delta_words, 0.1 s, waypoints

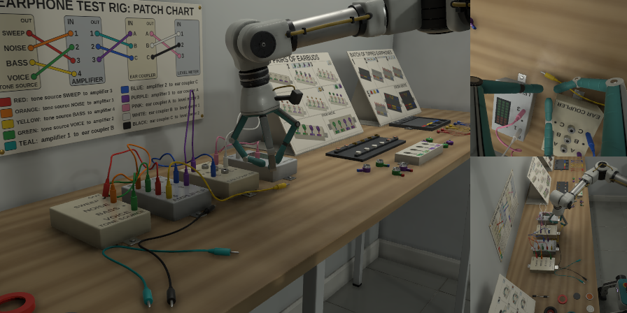R 79 289 978, 19 97 12, -82 22 -53, 22, tips 0 -18 168, 15 9 167, -15 9 167. Base. Camera 318, 0 25 97, 100 0 0

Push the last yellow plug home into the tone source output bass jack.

R right 17 down 32 near 3 cw 7 open 1t500500500i500500500m500500500 B500500500
